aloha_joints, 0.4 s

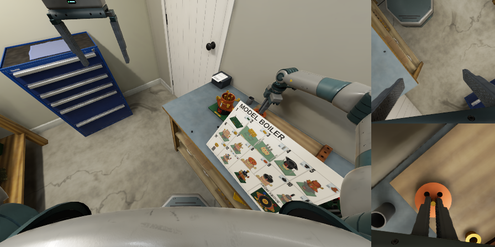R joints 79 52 -96 66 -90 74 116, 682 -505 47, 0 0 -100, -98 20 0, 12. L joints 128 45 -107 99 -63 96 -119, 568 274 442, 0 0 -100, -16 99 0, 128. Torso joints 743. Base. Camera 131 -2 659, 59 0 -81, 0 -100 0
[2.230, 0.783, -1.864, 1.732, -1.095, 1.684, -2.077, 1.00, 1.386, 0.901, -1.679, 1.152, -1.574, 1.290, 2.025, 0.09, 0.743, 0.000, 0.000, 0.000]

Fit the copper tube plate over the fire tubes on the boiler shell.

[2.229, 0.784, -1.865, 1.733, -1.096, 1.683, -2.077, 1.00, 1.517, 0.884, -1.678, 1.284, -1.564, 1.415, 2.019, 0.07, 0.744, 0.000, 0.000, 0.000]
